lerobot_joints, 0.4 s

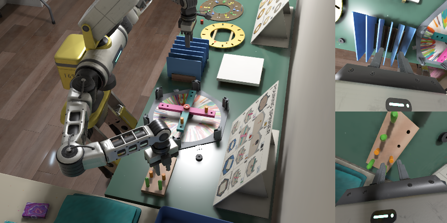R joints 77 80 -79 119 -93 89 88, 357 -344 75, 0 0 -100, 75 66 0, 31. L joints 117 75 -101 123 104 -99 45, 341 305 184, 0 0 -100, -7 -100 0, 41. Torso joints 350. Base. Camera 611 -1177 1227, -18 69 -70, 98 21 -5
{"right_j1.pos": 76.5, "right_j2.pos": 79.6, "right_j3.pos": -79.3, "right_j4.pos": 119.1, "right_j5.pos": -93.3, "right_j6.pos": 89.0, "right_j7.pos": 88.3, "right_grip.pos": 28, "left_j1.pos": 117.1, "left_j2.pos": 74.8, "left_j3.pos": -101.4, "left_j4.pos": 122.9, "left_j5.pos": 103.8, "left_j6.pos": -98.8, "left_j7.pos": 44.6, "left_grip.pos": 38, "t1.pos": 350.1, "forward.pos": 0.0, "left.pos": 0.0, "turn_left.pos": 0.0}

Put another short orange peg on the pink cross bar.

{"right_j1.pos": 76.2, "right_j2.pos": 79.5, "right_j3.pos": -79.5, "right_j4.pos": 119.1, "right_j5.pos": -93.7, "right_j6.pos": 88.6, "right_j7.pos": 88.4, "right_grip.pos": 28, "left_j1.pos": 117.1, "left_j2.pos": 74.8, "left_j3.pos": -101.4, "left_j4.pos": 122.9, "left_j5.pos": 103.8, "left_j6.pos": -98.8, "left_j7.pos": 44.6, "left_grip.pos": 38, "t1.pos": 350.1, "forward.pos": 0.1, "left.pos": -0.1, "turn_left.pos": 0.0}
